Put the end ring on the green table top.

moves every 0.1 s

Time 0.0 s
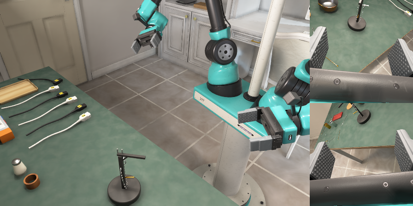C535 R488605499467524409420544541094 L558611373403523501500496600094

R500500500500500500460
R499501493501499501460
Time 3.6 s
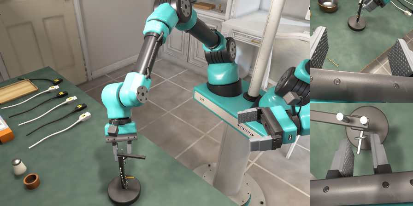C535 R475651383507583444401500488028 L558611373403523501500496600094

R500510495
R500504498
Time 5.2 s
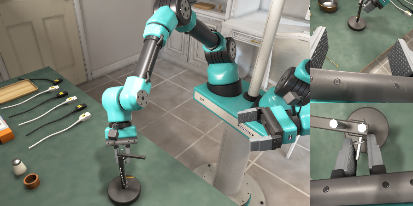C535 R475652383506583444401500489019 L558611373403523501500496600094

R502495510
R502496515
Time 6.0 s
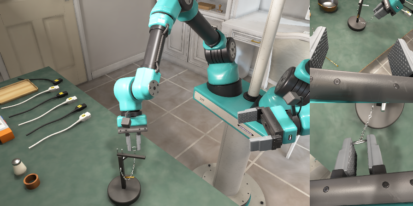C535 R484654397506585448401500489019 L558611373403523501500496600094

R526538506507500501500
R517542500506500501500
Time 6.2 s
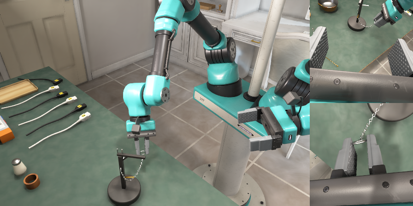C535 R490662399505588452401500489019 L558611373403523501500496600094

R509541497505500500500
R504533497504500500500
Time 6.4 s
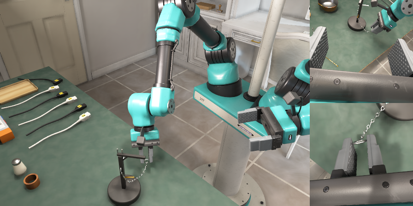C535 R492671398505590456401500489019 L558611373403523501500496600094

R501525498504500501500
R499519498
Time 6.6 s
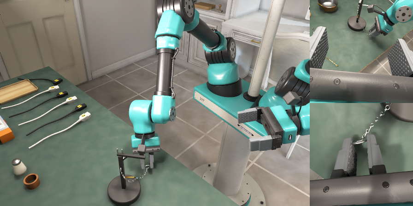C535 R493677398505591459401500488019 L558611373403523501500496600094

R499511499501500500500
R500506500
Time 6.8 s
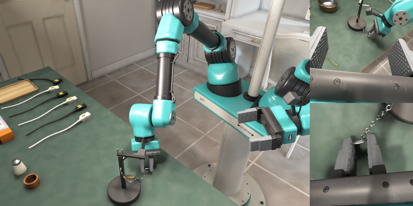C535 R492679397505591460401500488019 L558611373403523501500496600094

hold
R499500500
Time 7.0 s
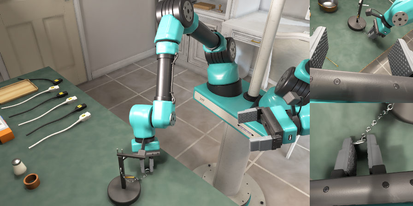C535 R492680397505591460401500488019 L558611373403523501500496600094

hold
hold
R500500500500500500517
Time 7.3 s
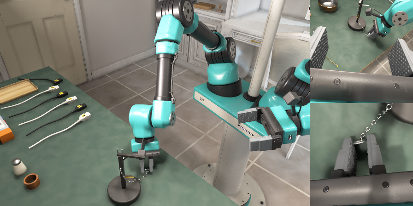C535 R492680397505591460401500488019 L558611373403523501500496600094

hold
hold
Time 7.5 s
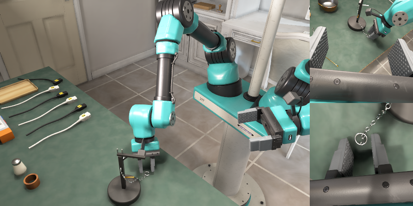C535 R492680397505591460401500488034 L558611373403523501500496600094

hold
R500499501500500500504
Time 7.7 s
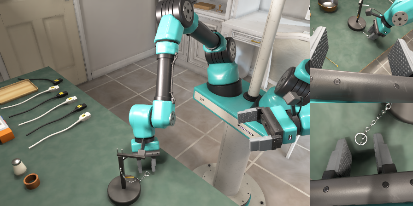C535 R492680397505591460401500488036 L558611373403523501500496600094

R500493503
R499485507500500500505
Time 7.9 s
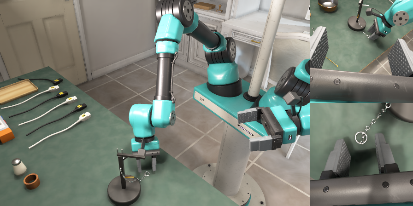C535 R492679398505591460401500488040 L558611373403523501500496600094

R498474514
R498466521500500500505
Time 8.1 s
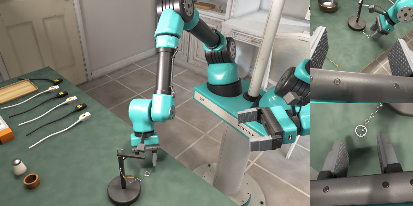C535 R492673401505591459401500488045 L558611373403523501500496600094

R497461524
R497460525
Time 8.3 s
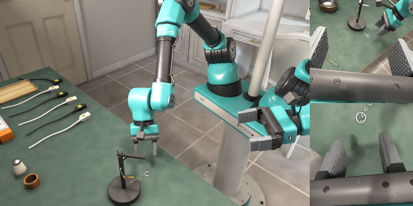C535 R491665406505591459401500488050 L558611373403523501500496600094

R497466521
R498476514
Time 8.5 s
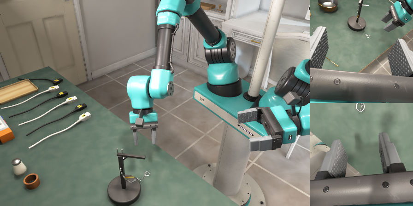C535 R491657411505591459401500489050 L558611373403523501500496600094

R500489507
hold
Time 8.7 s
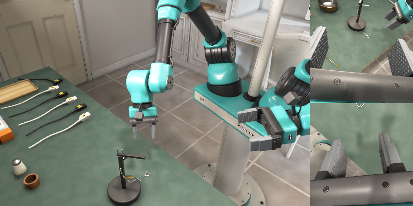C535 R491654413505591459401500488050 L558611373403523501500496600094

hold
hold
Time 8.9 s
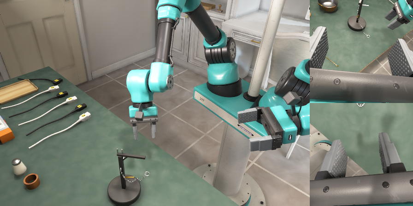C535 R491654413505591459401500488050 L558611373403523501500496600094

hold
hold
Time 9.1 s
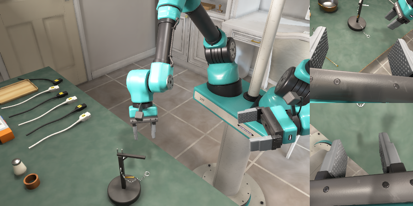C535 R491654413505591459401500488050 L558611373403523501500496600094

hold
hold
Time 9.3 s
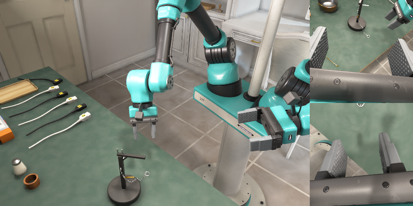C535 R491654413505591459401500488050 L558611373403523501500496600094

hold
hold
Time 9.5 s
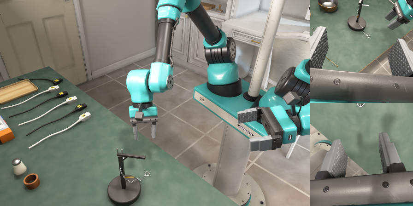C535 R491654413505591459401500488050 L558611373403523501500496600094

done
